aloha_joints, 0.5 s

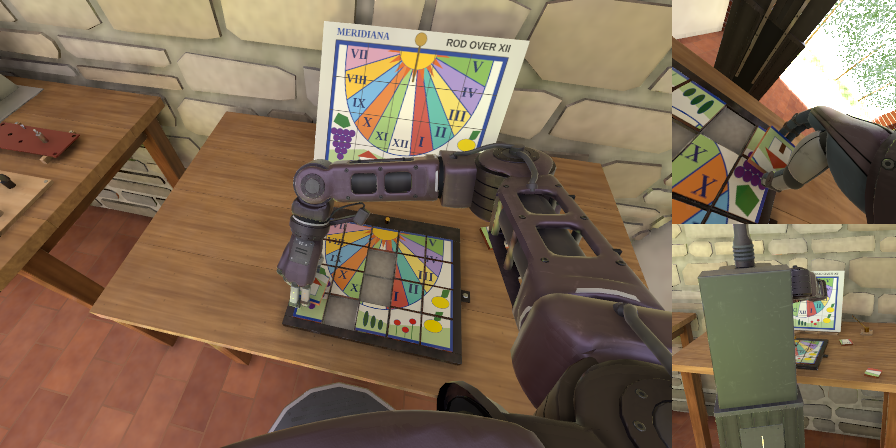R joints 70 29 -93 100 108 -74 -84, 347 -9 908, 0 0 -100, -86 50 0, 52, tips 13 6 104, 20 71 105, 5 71 105, -9 35 48, -18 34 44. Torso joints 723. Base. Camera 121 -15 1432, 55 -11 -83, -19 -98 0
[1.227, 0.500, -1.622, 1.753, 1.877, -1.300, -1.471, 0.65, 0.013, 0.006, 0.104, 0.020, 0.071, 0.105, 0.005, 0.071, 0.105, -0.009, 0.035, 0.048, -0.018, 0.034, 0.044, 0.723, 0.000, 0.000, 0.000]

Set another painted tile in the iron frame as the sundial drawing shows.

[1.228, 0.490, -1.623, 1.745, 1.877, -1.301, -1.466, 0.46, 0.013, 0.014, 0.104, 0.020, 0.067, 0.105, 0.005, 0.066, 0.105, -0.009, 0.035, 0.048, -0.017, 0.034, 0.044, 0.723, -0.042, -0.093, 0.107]
